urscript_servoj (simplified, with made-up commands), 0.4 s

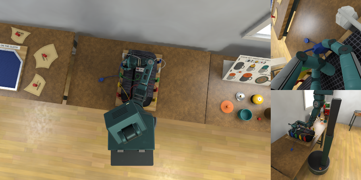R joints 18 19 71 90 -103 90, 486 95 163, 8 76 -64, -6 -64 -77, 36, tips 0 30 106, 21 12 156, -21 12 157. Torso joints 771. Base. Camera 104 -27 1524, 12 1 -99, 0 -100 -1
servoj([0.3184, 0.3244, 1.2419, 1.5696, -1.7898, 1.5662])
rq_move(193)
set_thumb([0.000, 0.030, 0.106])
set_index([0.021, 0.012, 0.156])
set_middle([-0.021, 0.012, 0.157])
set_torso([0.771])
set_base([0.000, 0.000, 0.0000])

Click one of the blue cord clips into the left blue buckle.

servoj([0.3179, 0.3251, 1.2443, 1.5715, -1.7905, 1.5695])
rq_move(140)
set_thumb([0.000, 0.029, 0.106])
set_index([0.039, 0.022, 0.155])
set_middle([-0.039, 0.023, 0.155])
